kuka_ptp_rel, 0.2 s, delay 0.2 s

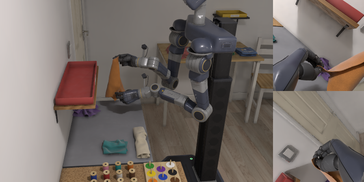R joints -16 11 -29 119 -73 -84 137, 488 -131 338, 99 10 -10, 11 -99 1, 0, tips 17 47 122, 25 54 125, 5 48 123, -10 43 56, -22 42 51. L joints 32 -9 -73 98 -68 -38 140, 480 -53 144, 67 -68 -31, -71 -70 -2, 0, tips 17 -50 121, 26 -55 126, 6 -48 122, -10 -42 56, -22 -41 51. Torso joints 580. Base. Camera 524 1514 942, -9 -89 -44, -100 10 0

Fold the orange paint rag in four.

R: PTP_REL {A1 3.36, A2 -4.48, A3 2.47, A4 3.83, A5 7.97, A6 9.36, A7 -5.53}
L: PTP_REL {A1 -1.92, A2 0.31, A3 4.12, A4 3.34, A5 10.39, A6 -1.16, A7 -12.40}
